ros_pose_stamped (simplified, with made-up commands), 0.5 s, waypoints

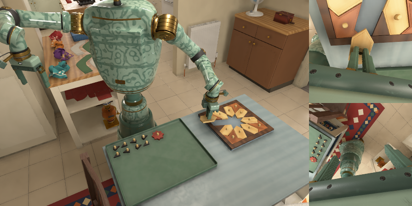R 424 -249 1201, 1 0 -100, 0 -100 0, 110. L 122 500 878, -1 0 -100, 92 40 -1, 10. Base. Camera 998 463 1670, -74 -23 -63, -26 96 -5
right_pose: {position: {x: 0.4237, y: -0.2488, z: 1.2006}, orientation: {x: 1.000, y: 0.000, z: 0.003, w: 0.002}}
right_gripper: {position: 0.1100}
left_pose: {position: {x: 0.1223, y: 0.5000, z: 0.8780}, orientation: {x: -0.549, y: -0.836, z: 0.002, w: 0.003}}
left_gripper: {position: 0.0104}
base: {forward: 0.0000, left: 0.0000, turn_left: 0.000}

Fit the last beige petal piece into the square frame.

left_pose: {position: {x: 0.0978, y: 0.5638, z: 0.8653}, orientation: {x: -0.592, y: -0.806, z: 0.000, w: 0.005}}
left_gripper: {position: 0.0000}
base: {forward: -0.0001, left: 0.0000, turn_left: 0.000}
